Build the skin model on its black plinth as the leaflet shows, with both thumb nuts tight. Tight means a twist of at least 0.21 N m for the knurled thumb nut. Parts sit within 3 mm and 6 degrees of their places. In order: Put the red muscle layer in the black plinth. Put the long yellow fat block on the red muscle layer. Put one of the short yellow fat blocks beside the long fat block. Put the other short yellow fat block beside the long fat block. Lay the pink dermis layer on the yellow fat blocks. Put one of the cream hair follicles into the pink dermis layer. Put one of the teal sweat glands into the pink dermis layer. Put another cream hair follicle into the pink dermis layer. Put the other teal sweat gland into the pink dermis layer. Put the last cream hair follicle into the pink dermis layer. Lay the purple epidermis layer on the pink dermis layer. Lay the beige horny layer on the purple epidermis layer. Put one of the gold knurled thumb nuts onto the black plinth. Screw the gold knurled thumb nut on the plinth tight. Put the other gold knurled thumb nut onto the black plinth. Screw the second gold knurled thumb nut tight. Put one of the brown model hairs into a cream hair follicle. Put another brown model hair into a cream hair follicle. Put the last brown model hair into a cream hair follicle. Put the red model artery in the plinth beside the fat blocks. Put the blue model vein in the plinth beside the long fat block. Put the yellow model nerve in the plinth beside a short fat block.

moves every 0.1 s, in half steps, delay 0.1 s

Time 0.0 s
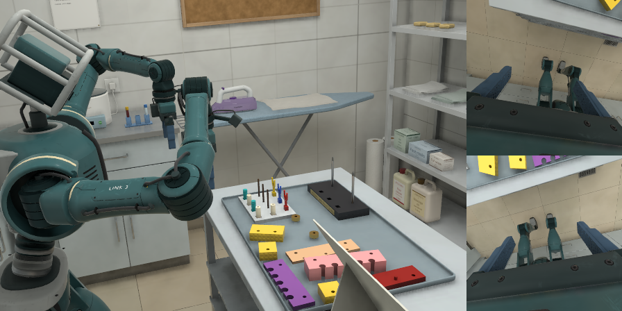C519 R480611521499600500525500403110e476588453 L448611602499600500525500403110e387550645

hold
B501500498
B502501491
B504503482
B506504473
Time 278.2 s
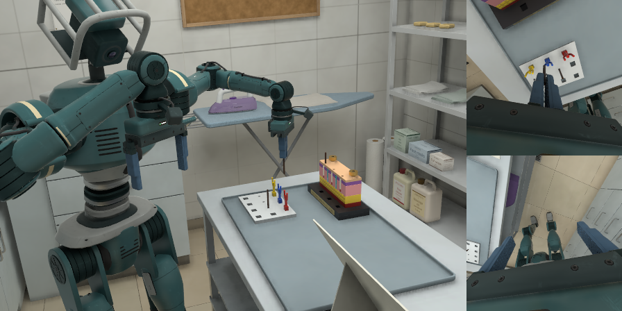C519 R462590473500600501435500424110e404567437 L538637625499600500468500405004e478574671

L552484497499422498500e537500486
L550488498500422500500e538504485
L552488497500422500500
L554486496502422499500
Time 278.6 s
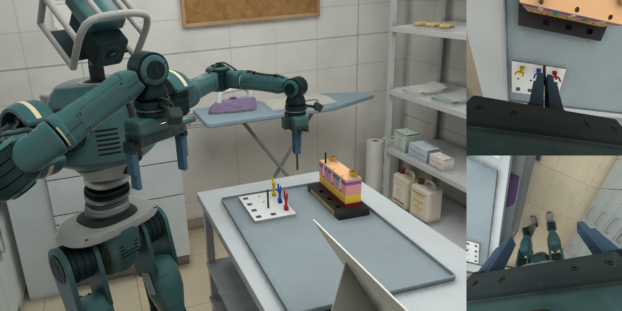C519 R462589473500600501435500424110e405567438 L549634625500600499526499403004e486575668

L550486498502422499500
L550488498500422500500
L552488497500422500500
L552486497500422500500
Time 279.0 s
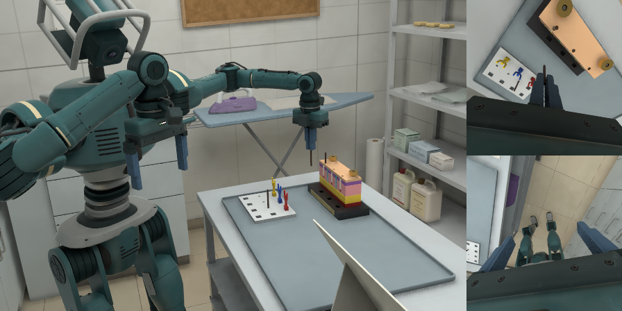C519 R462589473500600501435500424110e405567438 L560631624500600500575500434004e495575664

L552488497502422499500
L550492498502422499500
L548498498500424500500
L545504498500428500500
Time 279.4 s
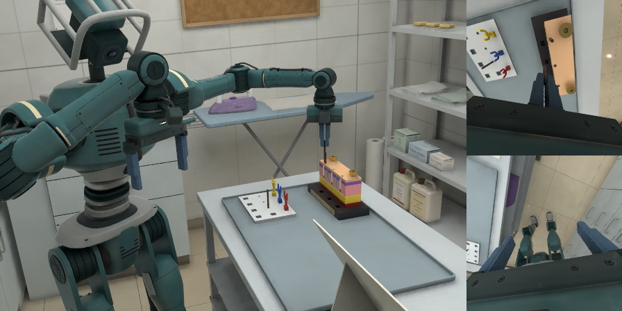C519 R462589473500600501435500424110e405567438 L572629624500600501599500487004e504575658

L538510498502444499500
L528514498502462499500
L512510499499482498500
L503504500
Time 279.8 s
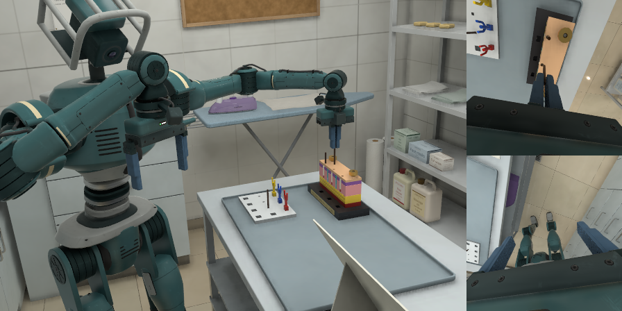C519 R462589473500600501435500424110e405567438 L579631623500600501597500524004e510576652

L500500500500500500500
hold
hold
L495504496
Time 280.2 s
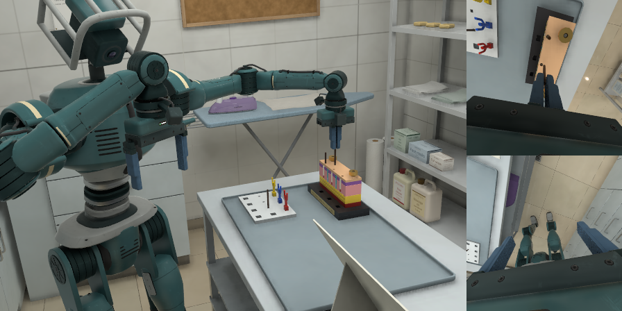C519 R462589473500600501435500424110e405567438 L579631623500600501597500525004e510576652

L491508491500502500500
L493510493
L498510497
L500508500
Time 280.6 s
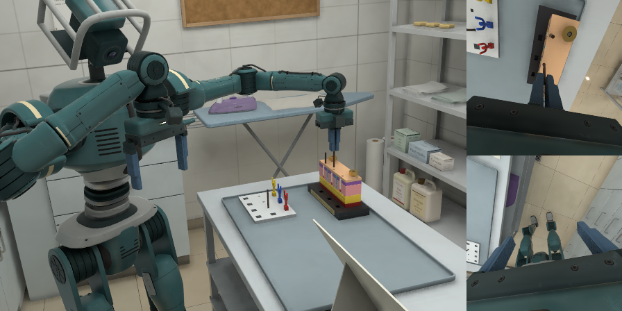C519 R462589473500600501435500424110e405567438 L578633622500600501597500524004e509576653

hold
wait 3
L498500501
hold
L498504501
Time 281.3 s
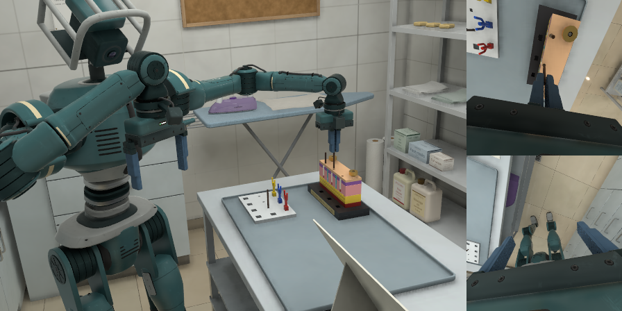C519 R462589473500600501435500424110e405567438 L578634622500600501597500524004e509576653

L500506500
L500508500
L500508500
L500508500
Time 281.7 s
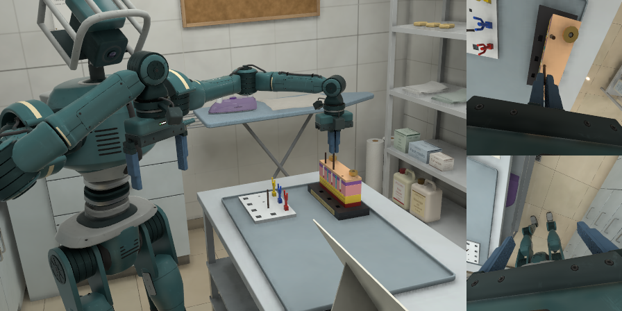C519 R462589473500600501435500424110e405567438 L577635622500600501597500524004e509576653

L500508500
L500510500
L500512500
L500512500
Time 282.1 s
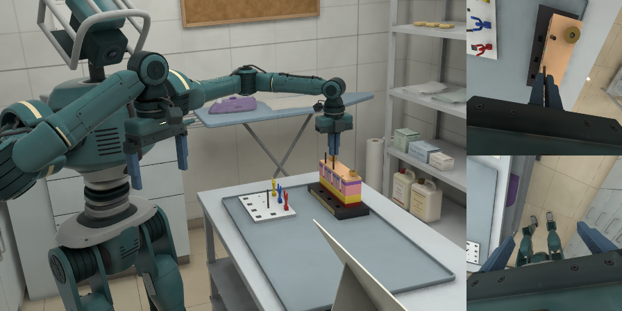C519 R462589473500600501435500424110e405567438 L577637622500600501597500524004e509576653

L500510500
L500510500
L500510500
L500510500
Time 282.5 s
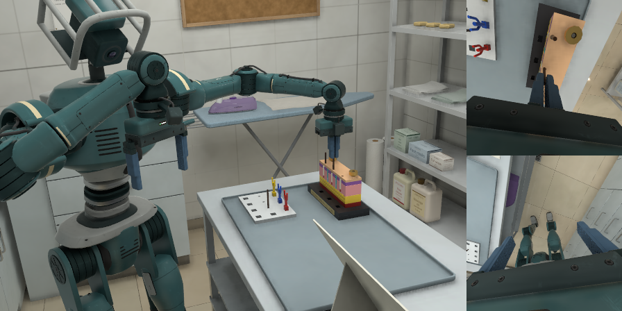C519 R462589473500600501435500424110e405567438 L577639622500600501597500524004e509577653

L500510500
L500512500
L500512500
L500510500
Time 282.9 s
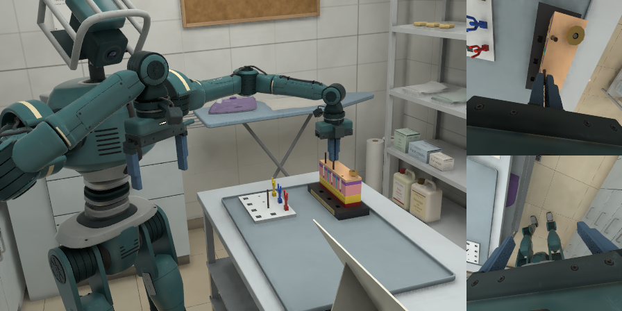C519 R462589473500600501435500424110e405567438 L577641622500600501597500524004e510577652

L500510500
L500510500
L502508499
hold
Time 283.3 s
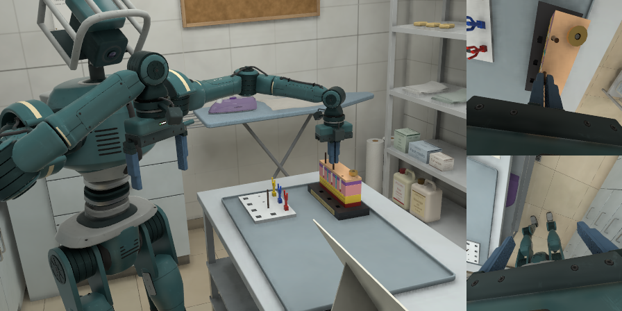C519 R462589473500600501435500424110e405567438 L577644622500600501597500524004e510577652

hold
L500500500500500500515
L500500500500500500514
hold
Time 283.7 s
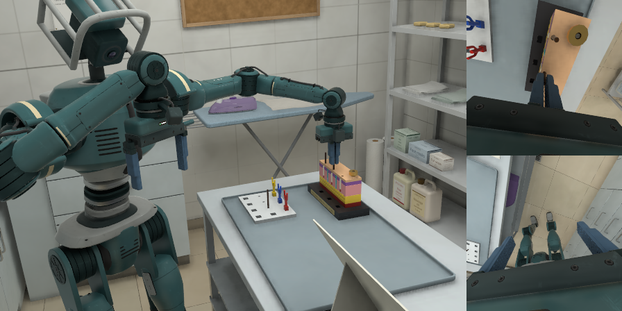C519 R462589473500600501435500424110e405567438 L577644622500600501597500524008e510577652

hold
L500496500
L500478500
L496458501
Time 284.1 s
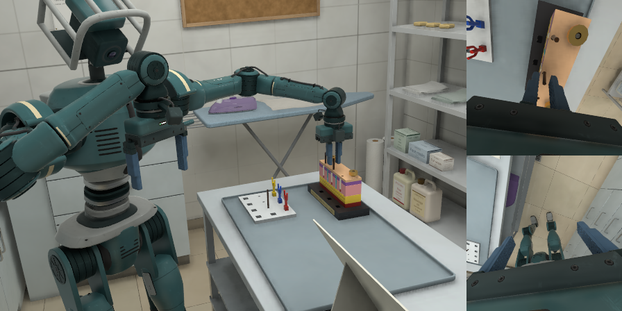C519 R462589473500600501435500424110e405567438 L577644622500600501597500524018e510577652

L476448497500504500500
L454454494500512500503
Re499500498 L423486488500520500500e452498539
L398524484501528502500
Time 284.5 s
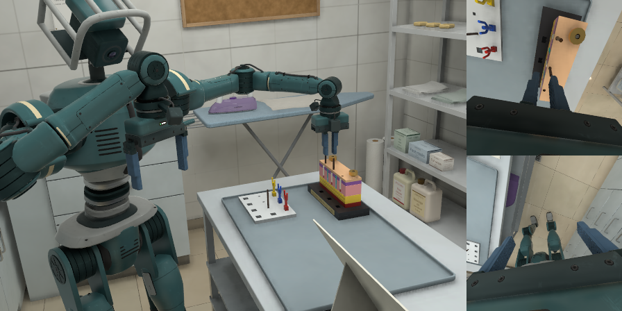C519 R462589473500600501435500424110e405567438 L572634621500600501598500520019e506575656

L388546484500530503500
L389554486500530503500
L388558484498530501500
L390556483498530501500
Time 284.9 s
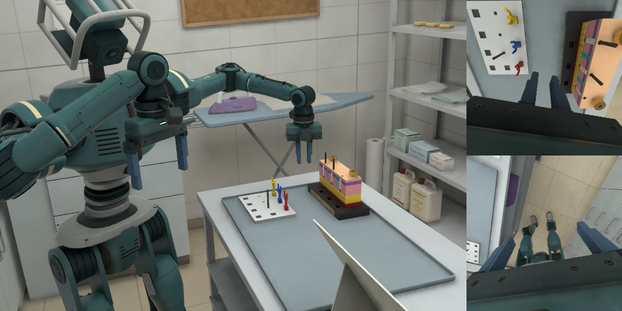C519 R462589473500600501435500424110e405567438 L552640619500600501600500501021e493574665

L396552485500528500500
L409546486500524500500e466492514
L433534489500518503500e480500507
L457522494500512503500
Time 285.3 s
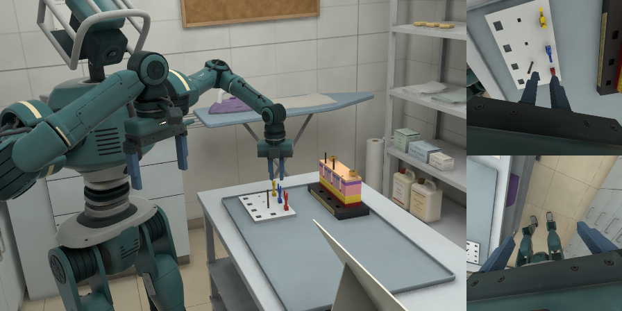C519 R462589473500600501435500424110e404566437 L527653615500600501598500478021e483572669

L479510498
L494502499
hold
hold
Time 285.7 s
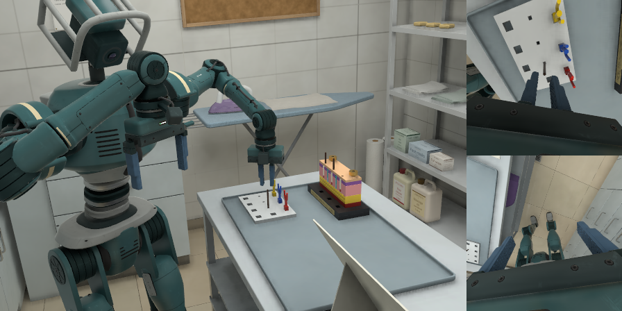C519 R462589473500600501435500424110e405567438 L521656614499600501596501473021e482571670

L500518500
L502534499499500498500
L502540499
L500534500
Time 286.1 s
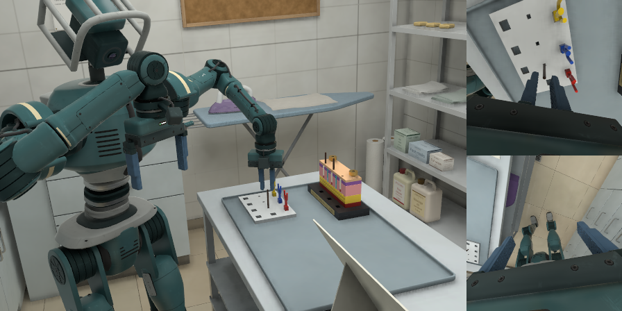C519 R462589473500600501435500424110e405567438 L521661614500600500596500473021e483571669

L500518500
hold
L500500500
L500500500500500500479
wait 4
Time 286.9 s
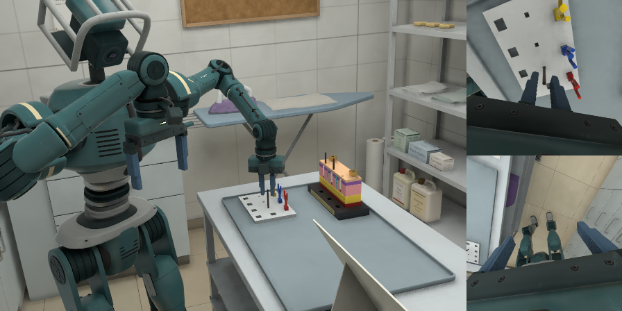C519 R462589473500600501435500424110e405567438 L521664614500600500596500473021e486572668

hold
hold
hold
hold
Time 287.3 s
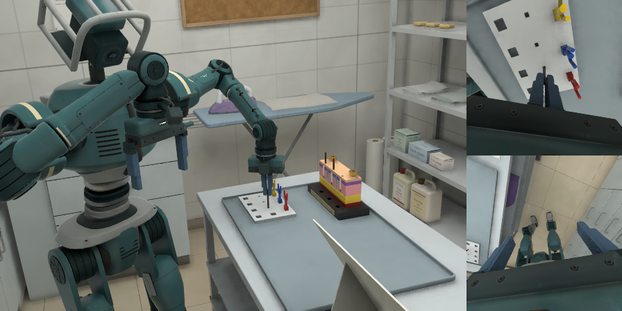C519 R462589473500600501435500424110e405567438 L521664614500600500596500473005e486572668

hold
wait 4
L500478500
L502454499500502500500
L507434500500510500500
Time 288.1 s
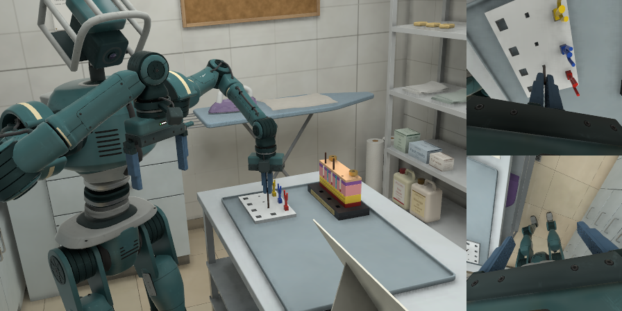C519 R462589473500600501435500424110e405567438 L521661614500600500596500473005e485572669

L516424498500524500500e479502508
L531420495500542500500e494508502
L545424495501556502500e512508499
L548444495501568502500e523508494
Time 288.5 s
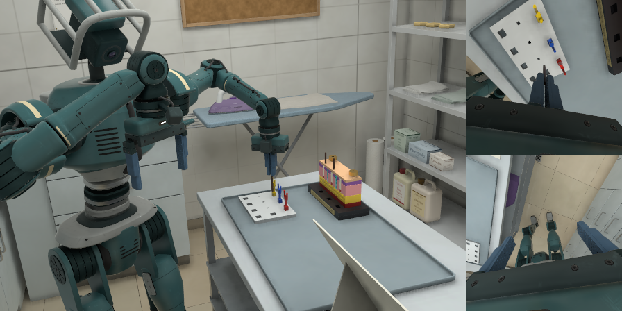C519 R462589473500600501435500424110e405566438 L526645613500600500587500451005e481571670

L547466494500574500500e527506490
L547480494500576500500
L548484495500574500500
L549486492500574500500
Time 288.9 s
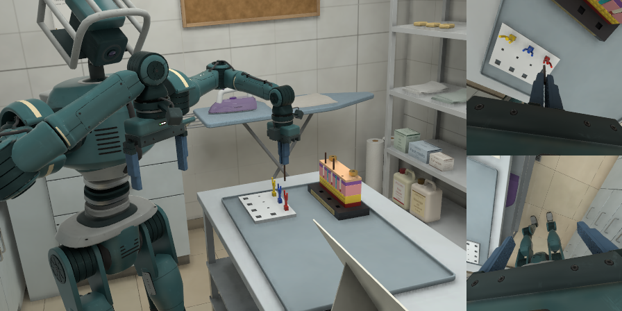C519 R462589473500600501435500424110e404566437 L537637612500600500548500413005e487573668

L550486494500574500500
L548486495500574500500
L550486494499576498500
L547488494500576497500e532514482
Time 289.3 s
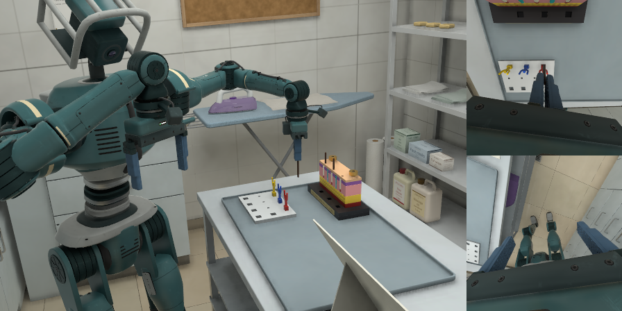C519 R462589473500600501435500424110e404566437 L548634611499600500494500400005e494573664

L547486494502576499500e531512478
L550484494500576500500
L550486494500574500500
L548488495502574499500
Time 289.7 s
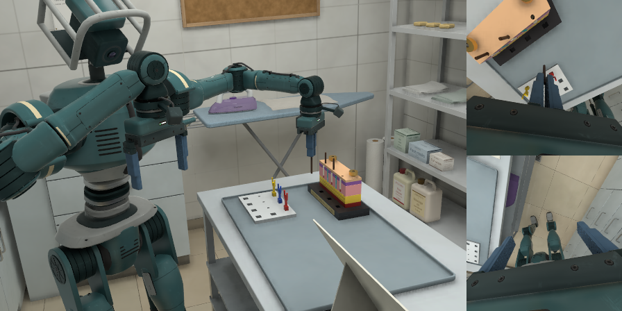C519 R462589473500600501435500424110e405566438 L557631609499600500447499415005e502575659

L550486494500576497500
L550486494500576500500
L547486494500574500500
L547486494500576500500
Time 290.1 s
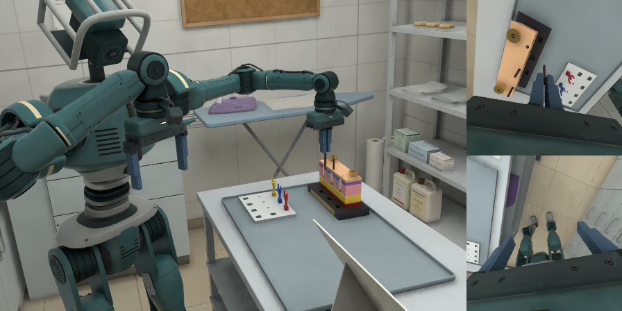C519 R462589473500600501435500424110e405567438 L569628608499600500407499463005e509576653

L548488495500576497500
L548494495500572497500
L545504495502564499500
L531520495500540500500
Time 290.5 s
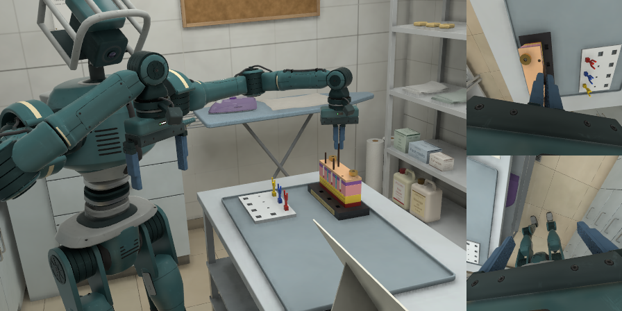C519 R462589473500600501435500424110e404567437 L578626607499600501401499510005e515577646

L518532497
L507524500
hold
hold
